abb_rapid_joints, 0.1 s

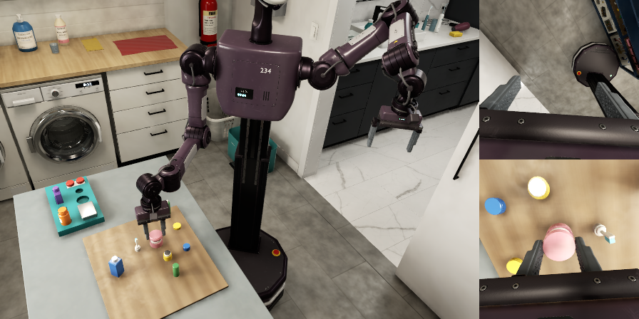R joints 5 -3 5 91 39 -90 104, 474 -274 58, 9 6 -99, 52 -85 0, 46. L joints 23 135 -16 120 -77 41 109, 308 453 451, 0 0 -100, 0 -100 0, 110. Torso joints 912. Base. Camera 1331 112 1085, -79 -10 -60, -16 99 5
T_ROB_R: MoveAbsJ [4.7,-3.0,5.0,91.2,39.3,-90.5,104.4], vmax, fine, tool0;
T_ROB_R: g_MoveTo 45.8;
T_ROB_L: MoveAbsJ [22.6,135.0,-16.4,120.1,-77.1,41.1,109.1], vmax, fine, tool0;
T_ROB_L: g_MoveTo 110.0;
Set_torso [912.0];
Set_base [0.0,0.0,0.0];

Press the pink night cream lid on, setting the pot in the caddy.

T_ROB_R: MoveAbsJ [5.0,-3.6,5.5,90.1,39.1,-89.4,104.2], vmax, fine, tool0;
T_ROB_R: g_MoveTo 36.1;
T_ROB_L: MoveAbsJ [22.5,135.0,-16.3,120.1,-77.1,41.2,109.2], vmax, fine, tool0;
Set_base [0.0,0.1,0.0];
